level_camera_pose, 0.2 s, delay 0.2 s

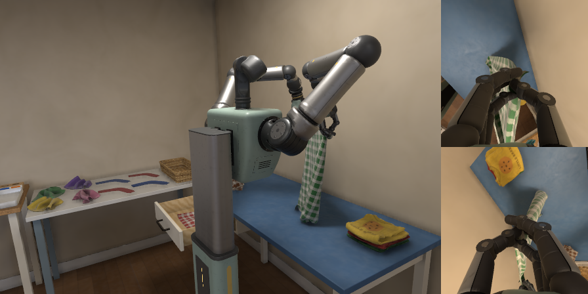R 486 225 1290, 28 94 20, -96 29 -2, 0, tips 0 4 140, 23 -6 141, 0 17 150, -23 -7 141. L 462 225 1617, 29 95 13, 95 -30 4, 0, tips 0 1 141, 23 4 142, 0 -15 148, -23 2 142. Base. Camera 1559, -1 21 98, 100 5 0
R621556573528594520404529498000t500500500i500500500m500500500r500500500 L615556654529595513595470504000t500500500i500500500m500500500r500500500 B500500500

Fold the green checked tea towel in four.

R635546577534591522410538481000t500511493m500474489 L613545658535592516589462523000t500485491i500499500m500521492r500502499
